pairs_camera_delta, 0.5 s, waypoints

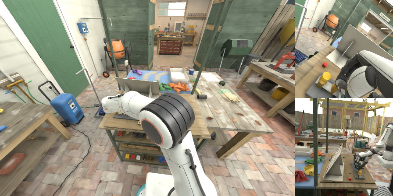R -218 81 843, -1 60 80, 10 -80 59, 14, tips 21 49 176, 33 85 177, 8 83 177, -15 61 79, -31 59 72. Base. Head 6 40. Camera 712, 0 -77 -64

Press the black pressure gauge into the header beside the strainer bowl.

position x=+1 y=+9 z=+5 rotation rx=-0.4 ry=+0.2 rz=-0.4 grip=-14 thumb thumb_x=+3 thumb_y=+25 thumb_z=-8 index index_x=-1 index_y=-11 index_z=-4 middle middle_x=+0 middle_y=-13 middle_z=-5 ring ring_x=+0 ring_y=+0 ring_z=+0 little little_x=+1 little_y=+0 little_z=+0 | base forward=+0 left=+0 turn_left=+0.0
